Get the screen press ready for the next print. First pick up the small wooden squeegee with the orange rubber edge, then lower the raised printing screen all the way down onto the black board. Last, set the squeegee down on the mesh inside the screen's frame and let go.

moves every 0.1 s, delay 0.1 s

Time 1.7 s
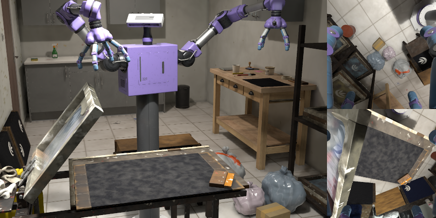C514 R429560728523597501595478479195t500372664i625500669m500625669r375500669 L666550849500600500410500456195t500610679i610500679m500390679r390500679

R544506491502510482500i505500497m500505497r495500497
R543506491502510482500t500499500
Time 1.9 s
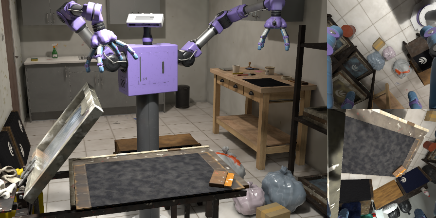C514 R439562726535594501590467472195t500368662i632500665m500632665r368500665 L666550849500600500410500456195t500610679i610500679m500390679r390500679

R543505491502511482500
R542505492502511482500
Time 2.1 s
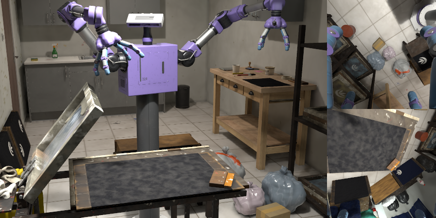C514 R449563724546589500583457464195t500367662i633500664m500633664r367500664 L666550849500600500410500456195t500610679i610500679m500390679r390500679

R541506492502511482500
R539506493502511482500
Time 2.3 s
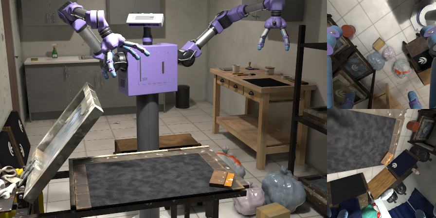C514 R458564723556583497574448457195t500367663i633500664m500633664r367500664 L666550849500600500410500456195t500610679i610500679m500390679r390500679

R537505493502511482500
R534505494502511483500
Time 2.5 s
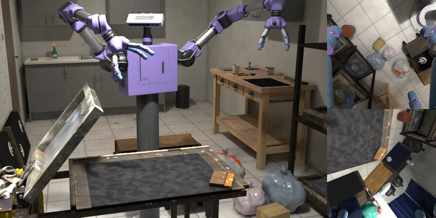C514 R466565721565576494564441451195t500367663i633500664m500633664r367500664 L666550849500600500410500456195t500610679i610500679m500390679r390500679

R532505495502512483500
R529505496503512484500
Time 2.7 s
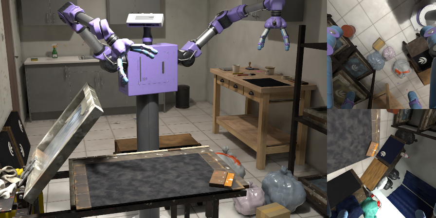C514 R474566720573568489552435445195t500367663i633500664m500633664r367500664 L666550849500600500410500456195t500610679i610500679m500390679r390500679

R525504498503513484500
R521504499503513484500
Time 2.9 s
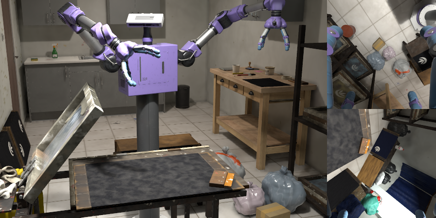C514 R480566719579560484540432439195t500367663i633500664m500633664r367500664 L666550849500600500410500456195t500610679i610500679m500390679r390500679

R517504500503513485500
R511504501504514486500
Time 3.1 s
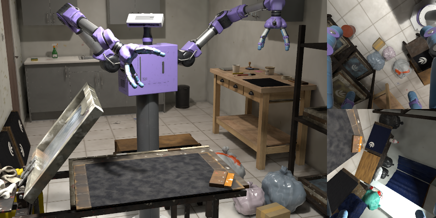C514 R484567718583551478526429434195t500367663i633500664m500633664r367500664 L666550849500600500410500456195t500610679i610500679m500390679r390500679

R508503503504514486500
R503501504504513488500
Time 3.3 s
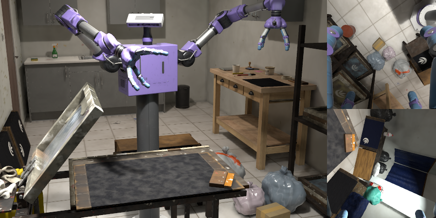C514 R487567718585544470512430430195t500367663i633500664m500633664r367500664 L666550849500600500410500456195t500610679i610500679m500390679r390500679

R500501504504511491500
R499500504504510492500
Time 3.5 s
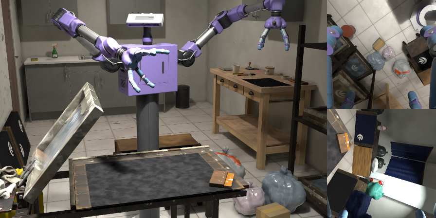C514 R487567719585538464499432427195t500367663i633500664m500633664r367500664 L666550849500600500410500456195t500610679i610500679m500390679r390500679

R497500503504509493500
R496499503504508494500
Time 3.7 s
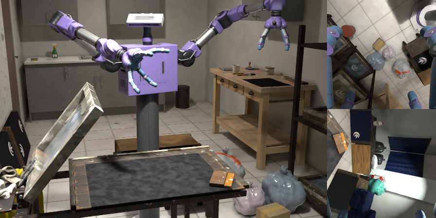C514 R487567719584534459490434425195t500367663i633500664m500633664r367500664 L666550849500600500410500456195t500610679i610500679m500390679r390500679

R496498503504507495500
R496498503504506496500
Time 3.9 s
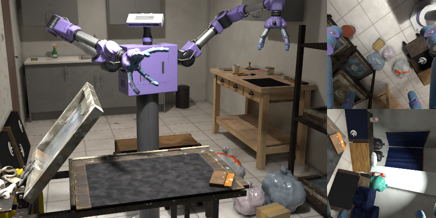C514 R486567720583532455483437424195t500367663i633500664m500633664r367500664 L666550849500600500410500456195t500610679i610500679m500390679r390500679

R494498503505507495500
R491496504508509494500
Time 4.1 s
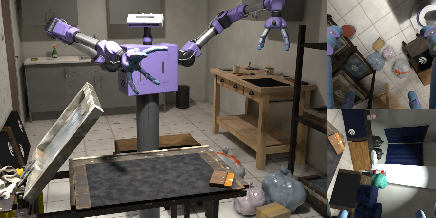C514 R485566720582531452478440423195t500367663i633500664m500633664r367500664 L666550849500600500410500456195t500610679i610500679m500390679r390500679

R489495505511509493500
R490494505513509493500
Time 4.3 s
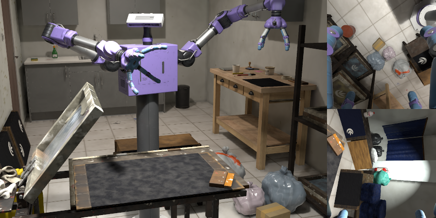C514 R483565721580530448469447421195t500367663i633500664m500633664r367500664 L666550849500600500410500456195t500610679i610500679m500390679r390500679

R491494506514508493500
R495496507515505493500
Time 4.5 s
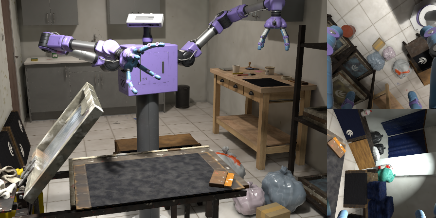C514 R481564722578531446462456419195t500367663i633500664m500633664r367500664 L666550849500600500410500456195t500610679i610500679m500390679r390500679

R500501509516502491500
R507509507515500489500
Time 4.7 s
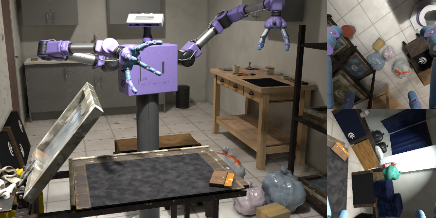C514 R480563724579533448457468416195t500367663i633500664m500633664r367500664 L666550849500600500410500456195t500610679i610500679m500390679r390500679

R514517506514497487500
R516522504510497488500
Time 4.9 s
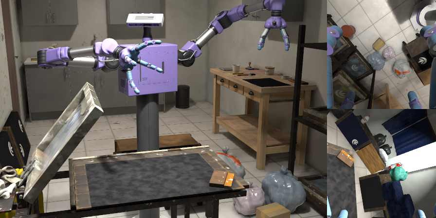C514 R482566725582531452456481412195t500367663i633500664m500633664r367500664 L666550849500600500410500456195t500610679i610500679m500390679r390500679

R515523503507497489500
R513523502505497490500
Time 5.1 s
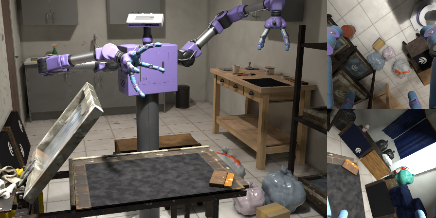C514 R486570726586527456457491410195t500367663i633500664m500633664r367500664 L666550849500600500410500456195t500610679i610500679m500390679r390500679

R512523502505498491500
R512523503504499492500
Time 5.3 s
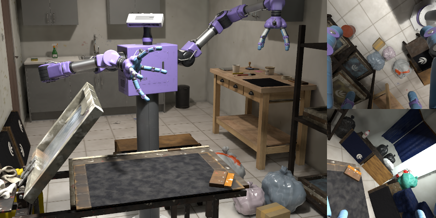C514 R488575727588522459458498409195t500367663i633500664m500633664r367500664 L666550849500600500410500456195t500610679i610500679m500390679r390500679

R512524504504499492500
R511525505504499492500
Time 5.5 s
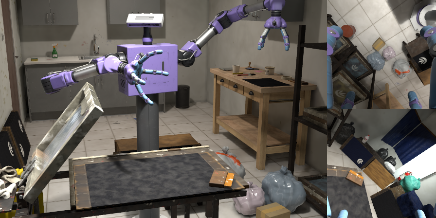C514 R491580727590517460459503409195t500367663i633500664m500633664r367500664 L666550849500600500410500456195t500610679i610500679m500390679r390500679

R510523504503500493500
R500500500500500500500
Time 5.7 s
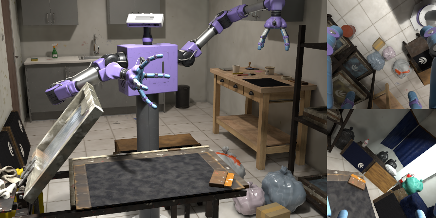C514 R493583728591514461459507409195t500367663i633500664m500633664r367500664 L666550849500600500410500456195t500610679i610500679m500390679r390500679

hold
hold
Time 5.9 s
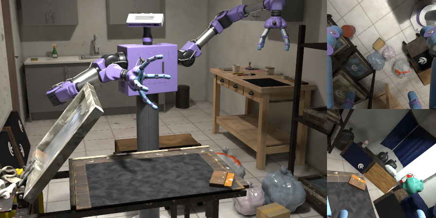C514 R493584729591514461460507409195t500367663i633500664m500633664r367500664 L666550849500600500410500456195t500610679i610500679m500390679r390500679

hold
hold
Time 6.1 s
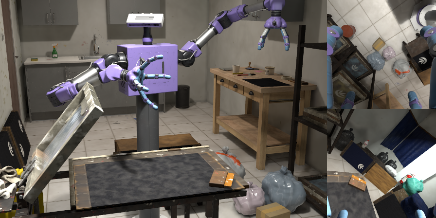C514 R493584729591514461460507409195t500367663i633500664m500633664r367500664 L666550849500600500410500456195t500610679i610500679m500390679r390500679

R500501500
R503504502501500499500
R507508505501499498500
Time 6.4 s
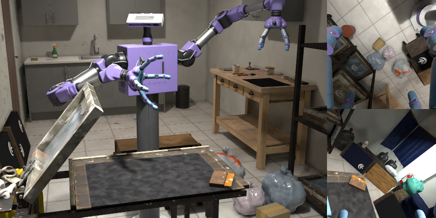C514 R493584729591514461460507409195t500367663i633500664m500633664r367500664 L666550849500600500410500456195t500610679i610500679m500390679r390500679

R510511505502499497500
R512514504502499496500
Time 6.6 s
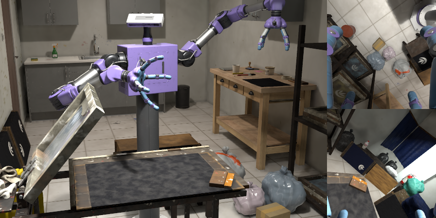C514 R495585730591513462461508408195t500367663i633500664m500633664r367500664 L666550849500600500410500456195t500610679i610500679m500390679r390500679

R513516501503499496500
R513518497504499496500
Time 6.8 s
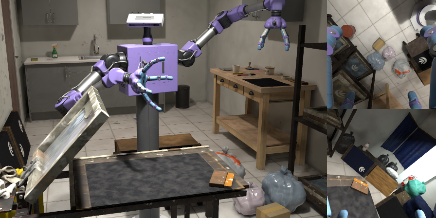C514 R498588732592510463462510408195t500367663i633500664m500633664r367500664 L666550849500600500410500456195t500610679i610500679m500390679r390500679

R513520492505499497500
R514524487507499497500
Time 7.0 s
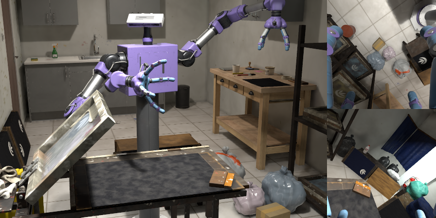C514 R501591732593508464463514408195t500367663i633500664m500633664r367500664 L666550849500600500410500456195t500610679i610500679m500390679r390500679

R517527481508499497500
R500502495500500500500 L500501494
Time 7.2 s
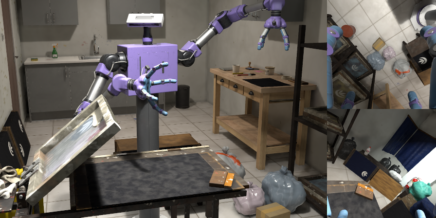C514 R503593732593507465464516408195t500367663i633500664m500633664r367500664 L666550850500600500410500456195t500610679i610500679m500390679r390500679

hold
hold
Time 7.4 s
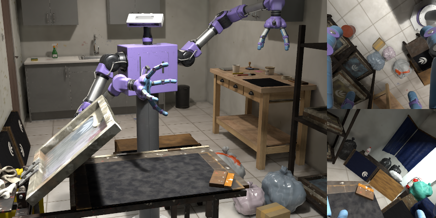C514 R503593732593507465464516408195t500367663i633500664m500633664r367500664 L666550849500600500410500456195t500610679i610500679m500390679r390500679

hold
hold
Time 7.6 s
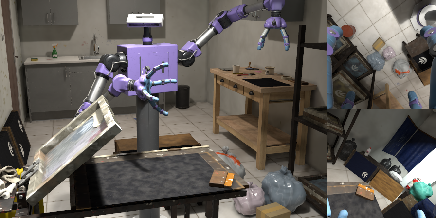C514 R503593732593507465464516408195t500367663i633500664m500633664r367500664 L666550850500600500410500456195t500610679i610500679m500390679r390500679

R501501498500500500500 L501500496
R502500501
R502499504
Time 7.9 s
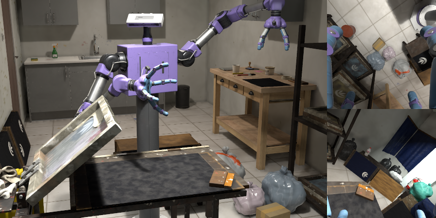C514 R503593732593507465464516408195t500367663i633500664m500633664r367500664 L666550849500600500410500456195t500610679i610500679m500390679r390500679

R502497507 L500500500
hold
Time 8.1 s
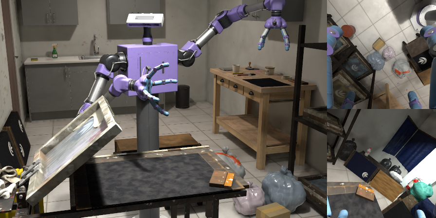C514 R504593733593507465464516408195t500367663i633500664m500633664r367500664 L666550849500600500410500456195t500610679i610500679m500390679r390500679

L500500500
L500501500
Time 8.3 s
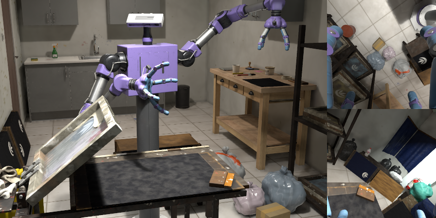C514 R504592734593507465464516408195t500367663i633500664m500633664r367500664 L666550849500600500410500456195t500610679i610500679m500390679r390500679

hold
L500500500
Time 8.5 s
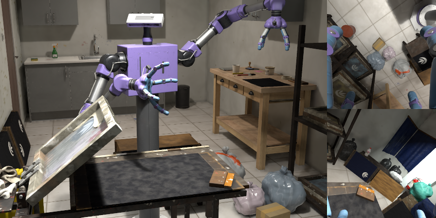C514 R504592734593507465464516408195t500367663i633500664m500633664r367500664 L666550849500600500410500456195t500610679i610500679m500390679r390500679

R503498505500500499500
R507495510500501498500
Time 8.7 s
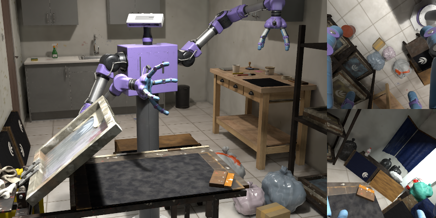C514 R504592734593507465464516408195t500367663i633500664m500633664r367500664 L666550849500600500410500456195t500610679i610500679m500390679r390500679

R510497511501502497500
R512501508503503497500
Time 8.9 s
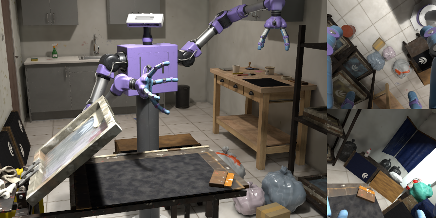C514 R506591737593505464464517408195t500367663i633500664m500633664r367500664 L666550849500600500410500456195t500610679i610500679m500390679r390500679

R513505503505503497500
R516514495507503498500
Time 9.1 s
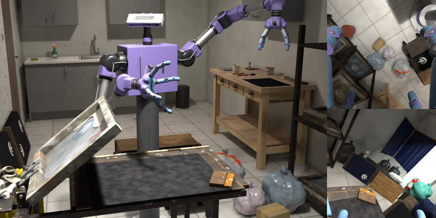C514 R508592738592503462462520410195t500367663i633500664m500633664r367500664 L666550849500600500410500456195t500610679i610500679m500390679r390500679

R520524487510503499500
R523531478511501500500
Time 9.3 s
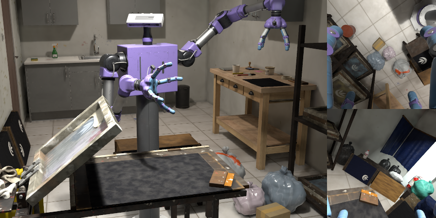C514 R512595736592504460460526412195t500367663i633500664m500633664r367500664 L666550849500600500410500456195t500610679i610500679m500390679r390500679

R524534471511498500500
R522535465510496499500
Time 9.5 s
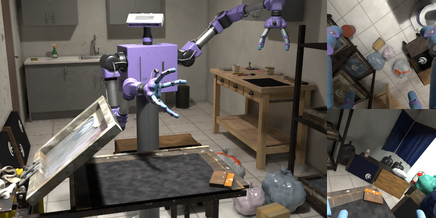C514 R517602731592507460460533414195t500367663i633500664m500633664r367500664 L666550849500600500410500456195t500610679i610500679m500390679r390500679

R521534462509496498500
R521534462508497498500
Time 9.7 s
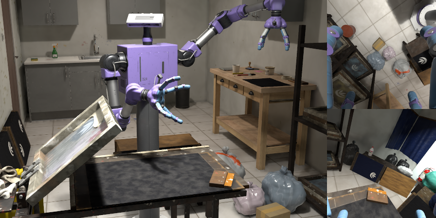C514 R522610724593509464464540416195t500367663i633500664m500633664r367500664 L666550849500600500410500456195t500610679i610500679m500390679r390500679

R521534462508497498500
R522534463508498497500
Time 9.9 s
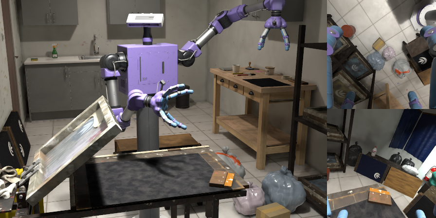C514 R527617716594509467467545417195t500367663i633500664m500633664r367500664 L666550849500600500410500456195t500610679i610500679m500390679r390500679

R524534463508498497500
R526534465507499497500
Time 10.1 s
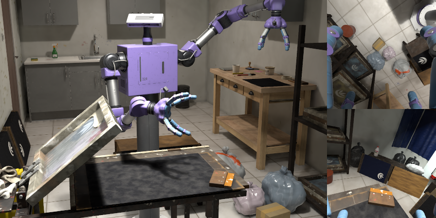C514 R532624708595509470470551420195t500367663i633500664m500633664r367500664 L666550849500600500410500456195t500610679i610500679m500390679r390500679

R528534467507499497500
R529535469507500497500
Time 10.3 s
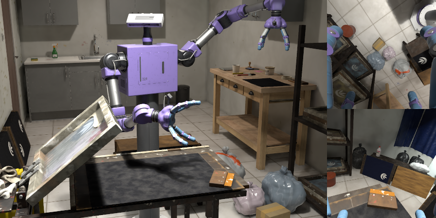C514 R538631701596508472472556422195t500367663i633500664m500633664r367500664 L666550849500600500410500456195t500610679i610500679m500390679r390500679

R530535470507501498500
R531535471507501498500
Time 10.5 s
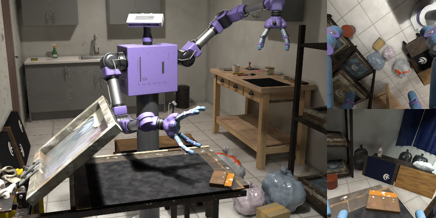C514 R544639695596508473474561425195t500367663i633500664m500633664r367500664 L666550849500600500410500456195t500610679i610500679m500390679r390500679

R532534472508501498500
R529530475507502499500
